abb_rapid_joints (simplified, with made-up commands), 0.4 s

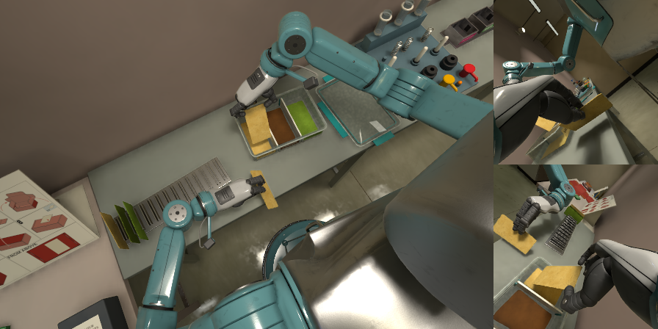R joints 61 2 -47 81 62 -87 -31, 476 66 151, 0 -4 -100, 2 100 -4, 33, tips 15 14 109, 16 79 109, 6 44 66. L joints -3 48 -20 113 119 -55 -90, 302 135 62, 5 -64 -76, -6 76 -64, 0, tips 15 -40 125, 21 -53 126, 4 -55 125. Torso joints 311. Base. Camera 134 204 786, 32 -9 -94, -40 -91 -5
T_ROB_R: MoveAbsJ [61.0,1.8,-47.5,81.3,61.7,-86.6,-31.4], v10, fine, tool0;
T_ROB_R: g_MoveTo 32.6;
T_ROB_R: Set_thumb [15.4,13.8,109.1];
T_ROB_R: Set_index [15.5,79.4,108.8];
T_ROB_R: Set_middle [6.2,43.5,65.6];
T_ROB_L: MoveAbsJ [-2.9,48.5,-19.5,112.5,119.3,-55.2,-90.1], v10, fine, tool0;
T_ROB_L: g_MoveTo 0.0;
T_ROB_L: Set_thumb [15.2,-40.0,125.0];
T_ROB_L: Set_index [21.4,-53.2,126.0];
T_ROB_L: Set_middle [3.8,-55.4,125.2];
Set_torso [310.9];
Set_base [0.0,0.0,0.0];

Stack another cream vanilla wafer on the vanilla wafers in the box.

T_ROB_R: MoveAbsJ [60.9,1.8,-47.5,81.4,61.7,-86.6,-31.3], v10, fine, tool0;
T_ROB_R: g_MoveTo 17.5;
T_ROB_R: Set_thumb [15.4,18.1,108.4];
T_ROB_R: Set_index [15.7,75.9,108.1];
T_ROB_R: Set_middle [6.2,43.6,65.5];
T_ROB_L: MoveAbsJ [-2.8,48.0,-19.8,111.7,119.1,-55.5,-90.6], v20, fine, tool0;
T_ROB_L: Set_thumb [16.6,-45.7,123.5];
T_ROB_L: Set_index [21.1,-49.6,124.8];
T_ROB_L: Set_middle [4.0,-54.4,124.8];
Set_base [-0.2,-0.1,0.0];
